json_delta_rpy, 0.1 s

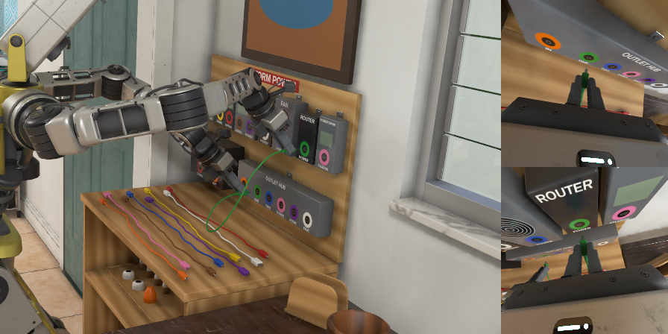R 616 -266 272, 64 -1 -77, -1 -100 0, 12. L 605 -75 106, 65 -20 -74, 0 -97 26, 12. Base. Camera -330 -1586 665, 52 81 -27, 85 -52 7

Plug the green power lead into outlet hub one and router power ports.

{"right": {"position": {"x": 2.7, "y": 0.4, "z": 0.0}, "grip": 0.00}, "left": {"position": {"x": 2.2, "y": -0.2, "z": 0.5}, "grip": 0.00}}
